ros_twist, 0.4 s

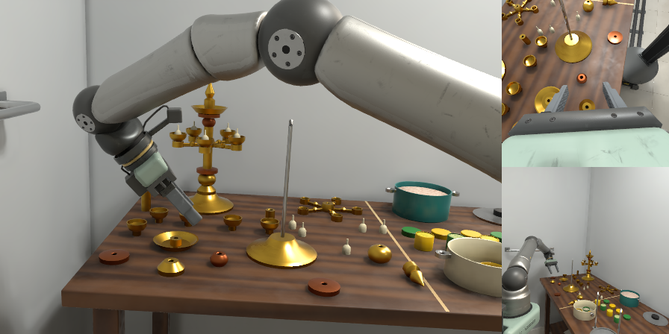R 629 104 114, -28 -59 -76, -90 43 0, 66. Base. Camera -4 566 376, 71 -67 -23, -68 -73 5

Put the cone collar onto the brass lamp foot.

twist: {linear: {x: 0.033, y: 0.058, z: -0.116}, angular: {x: -0.23, y: 0.08, z: 0.39}}
gripper: {position: 0.066}
cmd_vel: {linear: {x: 0.000, y: 0.000}, angular: {z: 0.000}}
